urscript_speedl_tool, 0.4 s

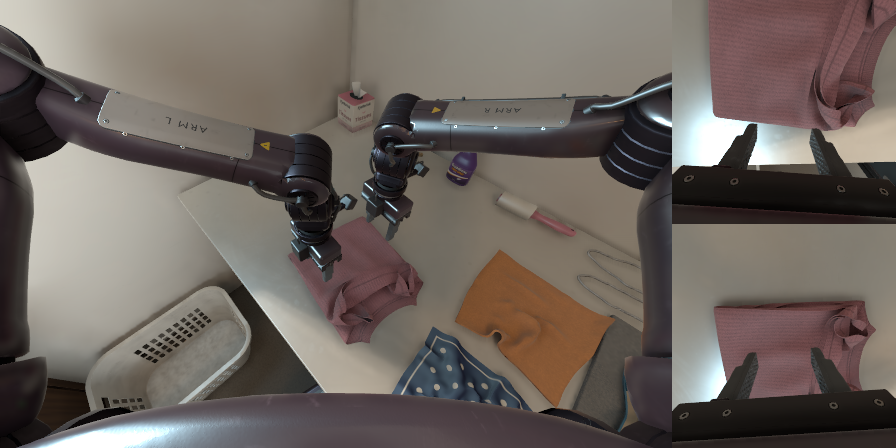R 110 501 385, 0 100 -1, 59 0 -80, 61. L -40 501 278, 0 100 0, 59 0 -81, 61. Base. Head 0 52. Camera 630, 0 79 62, 100 0 0

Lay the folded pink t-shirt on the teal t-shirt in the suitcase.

speedl(in_tool([-0.001, -0.093, 0.009, 0.00, 0.00, 0.00]), a=5) # right
rq_move(114) # right
speedl(in_tool([0.001, -0.096, 0.010, 0.00, 0.00, 0.00]), a=5) # left
rq_move(114) # left
set_base([0.000, 0.000, 0.000])
set_head([0.00, 0.00])
